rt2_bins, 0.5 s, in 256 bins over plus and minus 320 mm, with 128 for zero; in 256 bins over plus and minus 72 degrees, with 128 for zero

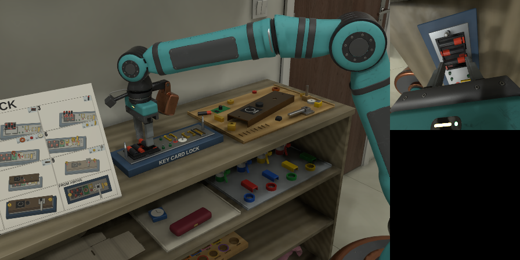R 781 311 69, -1 0 -100, 95 -31 0, 49. Base. Camera 32 1051 592, 54 -72 -43, -81 -59 -4

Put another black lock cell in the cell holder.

0 128 128 125 128 128 128 167 128 128 128
